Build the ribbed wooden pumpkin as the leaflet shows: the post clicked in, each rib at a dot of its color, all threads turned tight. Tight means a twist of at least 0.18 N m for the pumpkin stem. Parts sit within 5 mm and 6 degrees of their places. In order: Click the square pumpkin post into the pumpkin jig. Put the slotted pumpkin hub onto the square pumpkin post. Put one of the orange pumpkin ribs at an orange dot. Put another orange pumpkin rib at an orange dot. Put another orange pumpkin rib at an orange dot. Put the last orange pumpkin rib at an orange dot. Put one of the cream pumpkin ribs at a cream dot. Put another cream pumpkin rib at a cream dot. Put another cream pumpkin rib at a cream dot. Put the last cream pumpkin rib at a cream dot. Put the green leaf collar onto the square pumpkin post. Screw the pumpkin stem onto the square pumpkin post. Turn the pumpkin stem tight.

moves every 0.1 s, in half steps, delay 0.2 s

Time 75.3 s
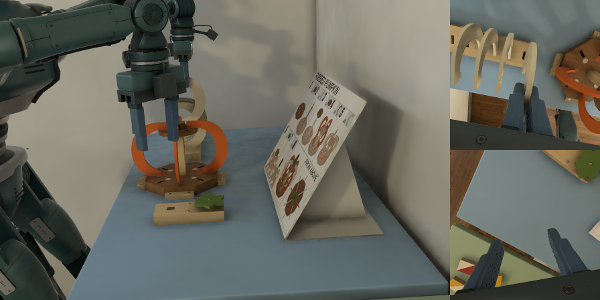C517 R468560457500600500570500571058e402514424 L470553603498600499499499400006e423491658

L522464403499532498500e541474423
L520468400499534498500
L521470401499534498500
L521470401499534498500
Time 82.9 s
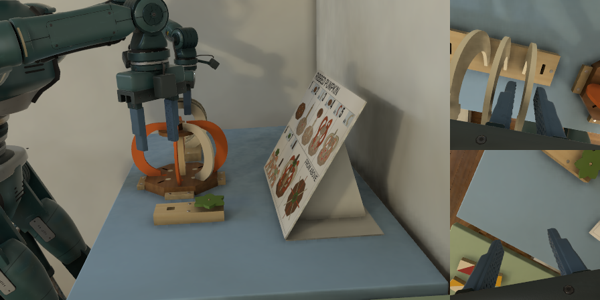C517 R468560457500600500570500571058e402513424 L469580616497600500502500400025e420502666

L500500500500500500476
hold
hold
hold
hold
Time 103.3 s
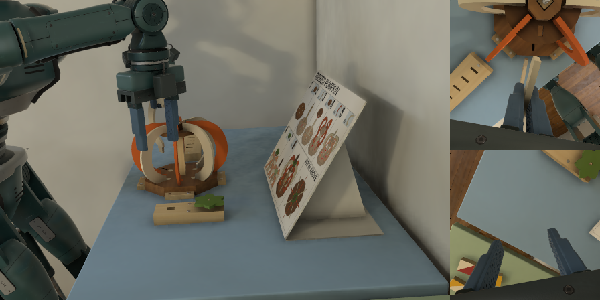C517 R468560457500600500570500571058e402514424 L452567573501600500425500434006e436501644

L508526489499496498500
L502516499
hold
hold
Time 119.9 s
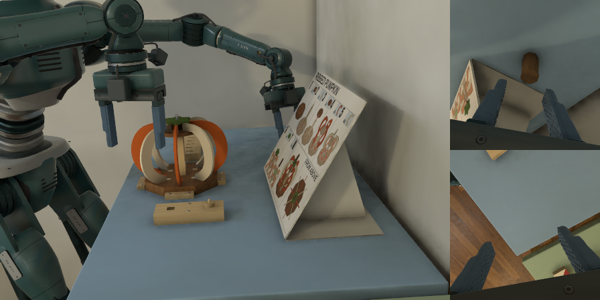C517 R459560457500600500595500468082e388513435 L543594586512595471594499535048e477521643

L505554502
L503564501
L500556500
L499538498
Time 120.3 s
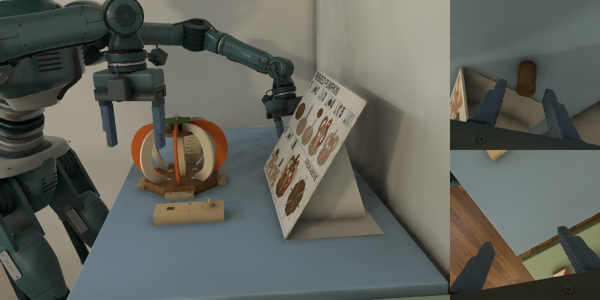C517 R459560457500600500595500468082e388513435 L544604587512595471594499535048e477527640

L500518500
hold
hold
L500500500500500500460
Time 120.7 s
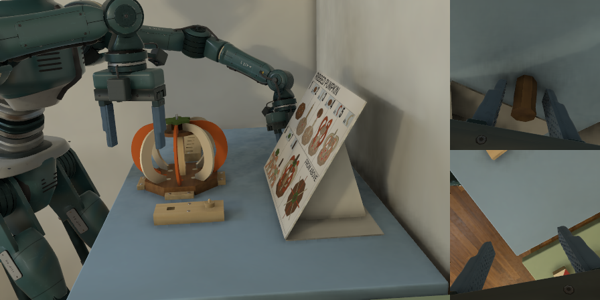C517 R459560457500600500595500468082e388513435 L544609587512595471594499535048e477530638

L500500500500500500460
L500500500500500500460
L500500500500500500464
hold
hold
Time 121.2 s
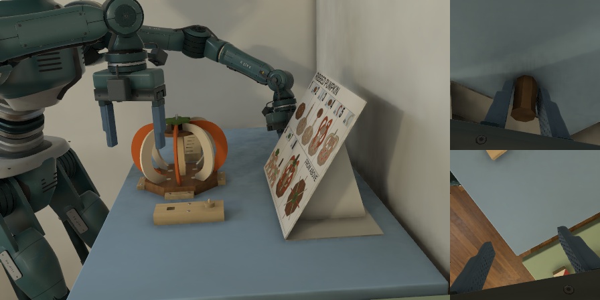C517 R459560457500600500595500468082e388513435 L544609587512595471594499535027e477530638

L500498500
L500486500
L500466500
L500440500
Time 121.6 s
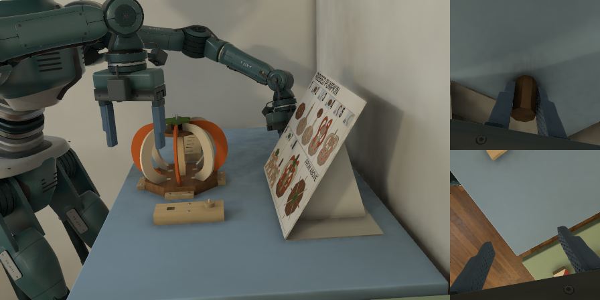C517 R459560457500600500595500468082e388513435 L544608587512595471594499535027e477529639

L495420498
L479412490501508502500
L460416484503516501500
L438430476504524500500
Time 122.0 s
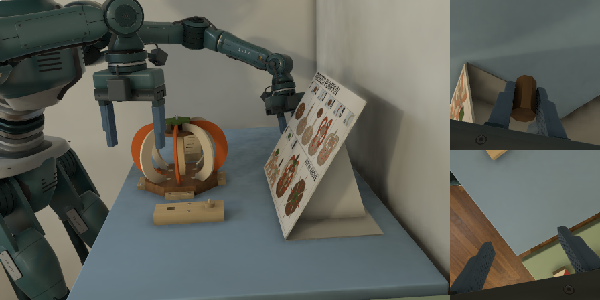C517 R459560457500600500595500468082e388513435 L542593586511595471594499533027e477521643

L422448471504530500500e489462526
L415458465503532501500
L412462464502534504500
L412462464502534504500
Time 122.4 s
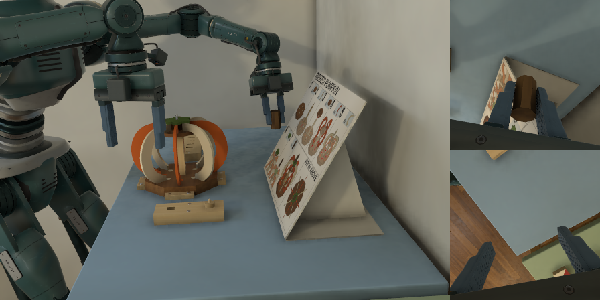C517 R459560457500600500595500468082e388513435 L527581580506596472599498514027e474513649

L410460465501534502500
L411460467501534502500
L413460466501534502500
L412460464501532502500
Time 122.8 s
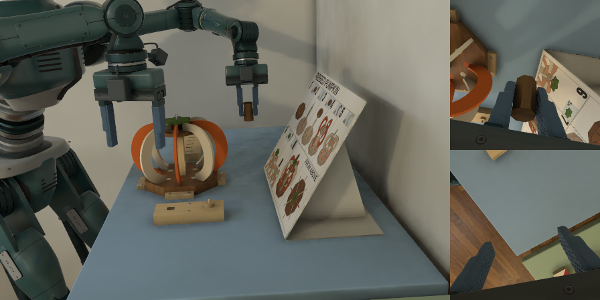C517 R459560457500600500595500468082e388513435 L508572572498596472599499489027e472510652

L412460464499532503500
L413460466498534501500
L413460466498534501500e503476485
L411462467497534504500e504476482
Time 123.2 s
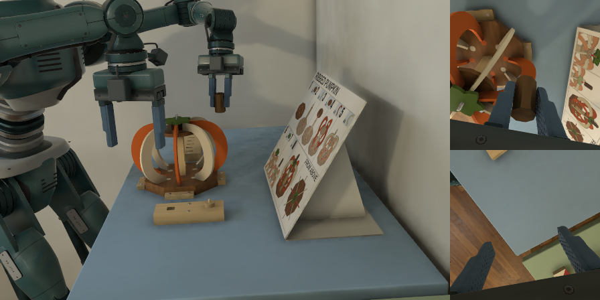C517 R459560457500600500595500468082e388513435 L490564565491596474594499466027e472506651

L415466465497532504500
L426482471496528502500
L441502477496522502500
L464516487498512501500
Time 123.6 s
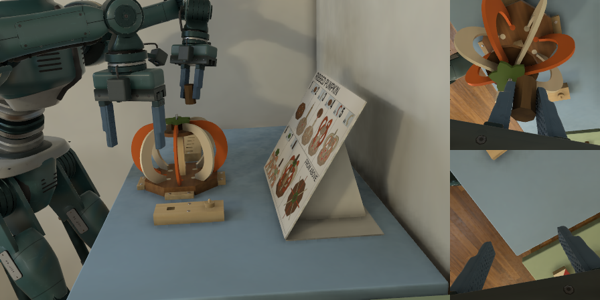C517 R459560457500600500595500468082e388513435 L472557558485596475584499445027e474502646

L486522494498506501500
L497514499
hold
hold
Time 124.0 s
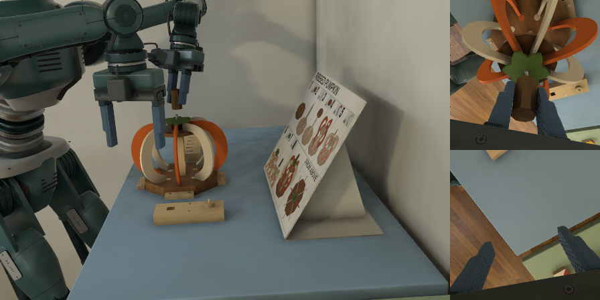C517 R459560457500600500595500468082e388513435 L468561556482595475580499440027e475504644

L500500500
L500502500
L499504498
L496508497
L496510497
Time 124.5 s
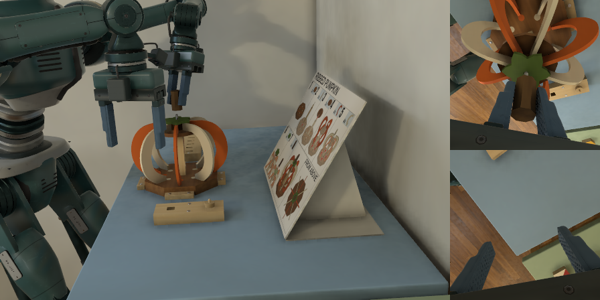C517 R459560457500600500595500468082e388513435 L468561556482595475580499440027e475504644

L499512498
L500512500
L500510500
L500510500
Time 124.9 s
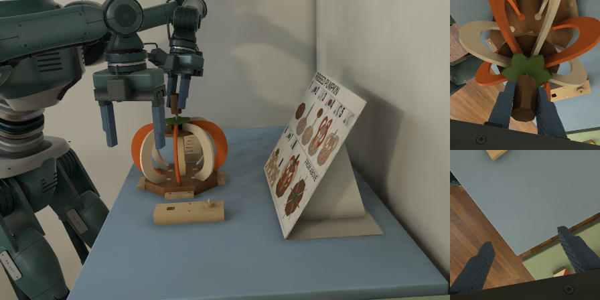C517 R459560457500600500595500468082e388513435 L467564555482595475580499440027e475505644

L500510500
L500512500
L500512500
hold
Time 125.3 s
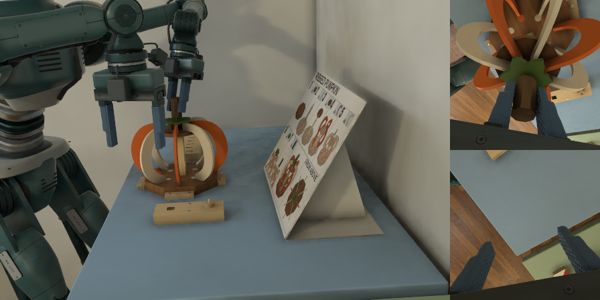C517 R459560457500600500595500468082e388513435 L467566555482595475580499440027e475506644

hold
L500500500
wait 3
L500500500500500500516
hold
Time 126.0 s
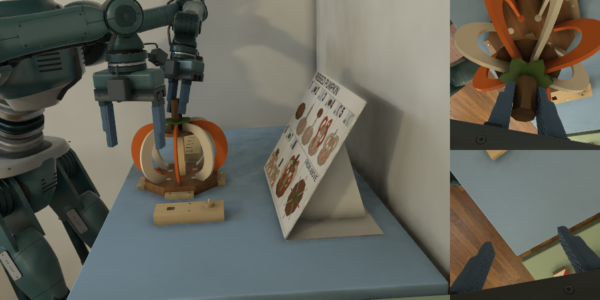C517 R459560457500600500595500468082e388513435 L467566555482595475580499440027e476506644

hold
hold
hold
L500504500512498492500
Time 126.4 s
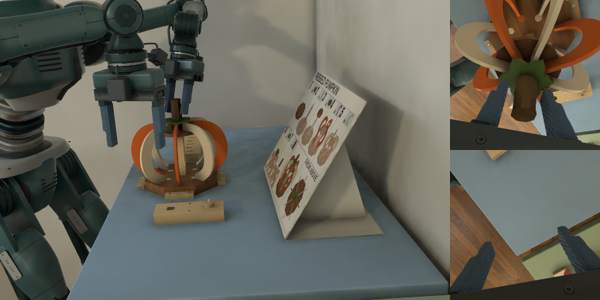C517 R459560457500600500595500468082e388513435 L467566555482595475580499440043e476506644

L500508500527498482500
L500508500535498475500
L502504499534498474500
L503502501522500482500
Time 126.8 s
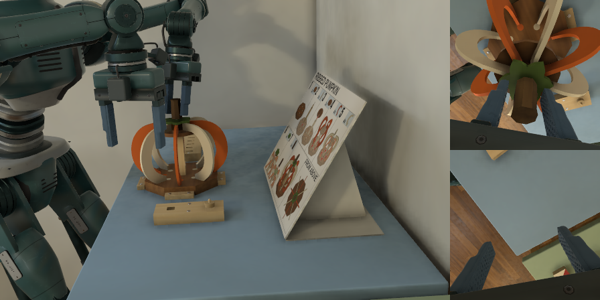C517 R459560457500600500595500468082e388513435 L467567555492599490581500441043e477501635

hold
L501500502502500499500
hold
L497500499500500500460
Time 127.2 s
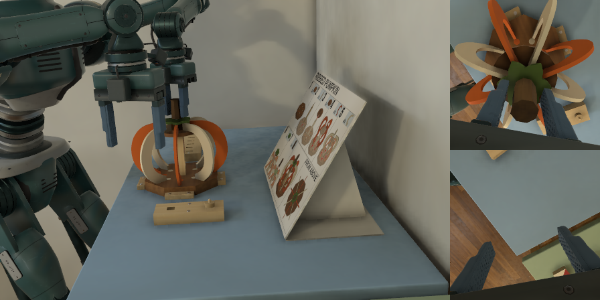C517 R459560457500600500595500468082e388513435 L467568555500600500581499441043e478498628

L497500499500500500460
L500500500500500500461
hold
hold
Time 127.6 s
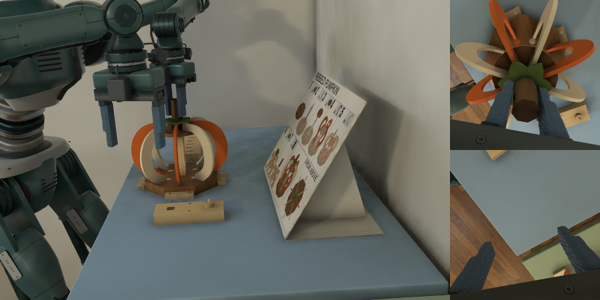C517 R459560457500600500595500468082e388513435 L467568555501600500581499441027e478498628

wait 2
L500502500500512500500
L500504500500530500500
L500506500500560500500
L500506500500588500500
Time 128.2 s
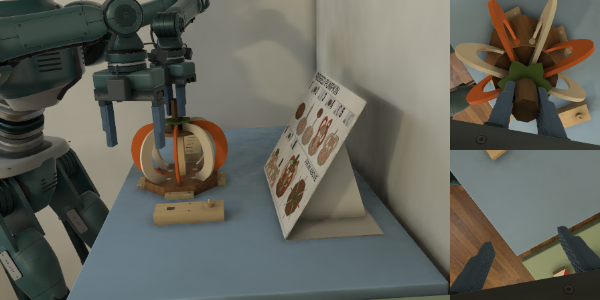C517 R459560457500600500595500468082e388513435 L467568555501600500577500437027e478498628

L500506500500606500500e503510501
L502506499501610502500
L502506499501610502500
L502506499501610502500
